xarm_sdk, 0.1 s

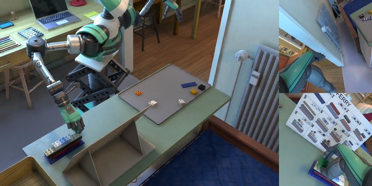R 243 -672 98, 0 0 -100, 92 -39 0, 26, tips 15 26 124, 24 67 125, 6 66 125, -10 43 56, -22 41 51. L 362 436 211, 0 0 -100, -100 0 0, 96, tips 15 12 123, 21 -106 124, 4 -106 125, -13 -107 122, -28 -104 102. Base. Camera 876 -1442 1115, -29 71 -64, 92 38 1
right.set_servo_cartesian([243.2, -671.5, 98.2, 180.0, 0.0, 67.1])
right.set_gripper_position(226)
right.move_thumb(15.2, 25.9, 124.0)
right.move_index(23.6, 66.6, 125.2)
right.move_middle(6.4, 66.2, 125.1)
right.move_ring(-9.9, 42.9, 55.6)
right.move_little(-21.7, 41.5, 50.7)
left.set_servo_cartesian([361.8, 436.0, 211.2, 180.0, 0.0, -90.1])
left.set_gripper_position(850)
left.move_thumb(15.0, 12.0, 123.1)
left.move_index(21.1, -105.7, 124.2)
left.move_middle(4.0, -106.2, 125.3)
left.move_ring(-12.5, -106.9, 121.5)
left.move_little(-28.1, -104.4, 102.2)
base.move(0.0, 0.0, 0.0)

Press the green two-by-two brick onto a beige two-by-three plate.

right.set_servo_cartesian([241.6, -674.8, 86.9, 179.9, 0.2, 67.2])
right.set_gripper_position(97)
right.move_thumb(19.0, 57.4, 111.3)
right.move_index(21.6, 50.2, 120.1)
right.move_middle(5.5, 49.6, 118.1)
right.move_ring(-10.1, 43.1, 55.4)
right.move_little(-21.0, 40.7, 51.2)
left.set_servo_cartesian([362.0, 436.3, 211.0, 180.0, 0.0, -90.1])
base.move(0.0, 0.2, 0.0)
